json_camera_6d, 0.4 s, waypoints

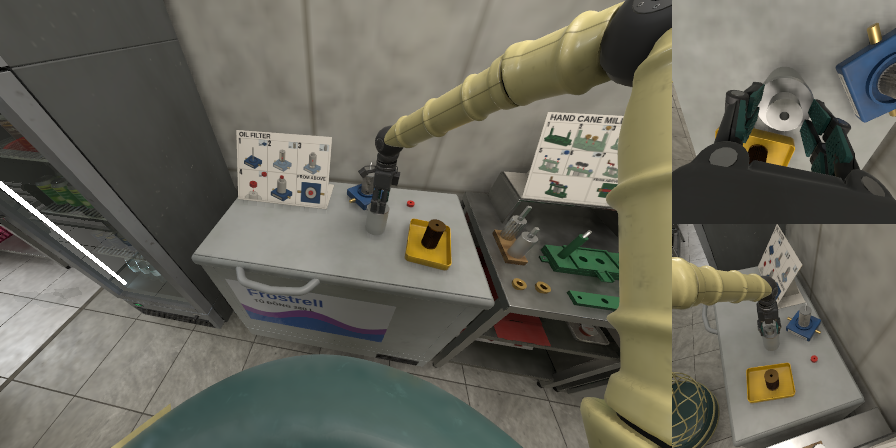R 160 -78 821, 1 72 70, 32 -66 68, 60. Camera 656, 0 -71 -70
{"arm": {"position": [0.160, -0.078, 0.821], "rotation": [-0.946, -0.222, 0.236, 0.324, -0.662, 0.676], "gripper": 0.060}}

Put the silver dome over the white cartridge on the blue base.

{"arm": {"position": [0.160, -0.078, 0.820], "rotation": [-0.946, -0.220, 0.237, 0.323, -0.654, 0.684], "gripper": 0.030}}
